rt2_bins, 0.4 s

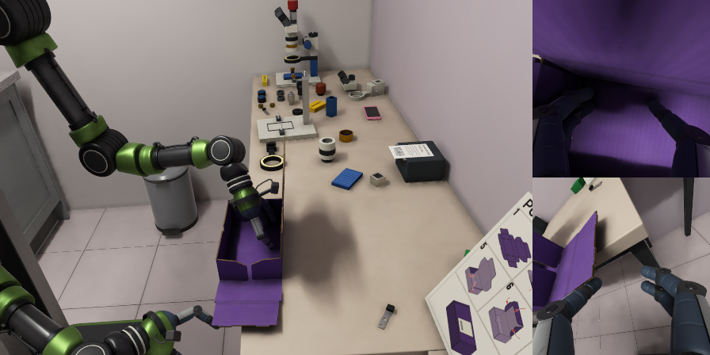R 491 -253 744, 80 21 -57, -12 -87 -49, 53, tips 0 -36 146, 12 35 146, -12 35 146. L 619 42 782, 38 5 -92, 1 -100 -5, 76, tips 0 47 145, 12 -46 146, -12 -46 147. Base. Camera 647 -809 1482, -2 85 -53, 100 -2 -8

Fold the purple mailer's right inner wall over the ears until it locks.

0 138 149 177 144 142 160 145 128 128 128 128 128 128 128 128 128 128 128 128 128 128 128 96 128 122 128 128 130 128 128 131 127 128 128 128
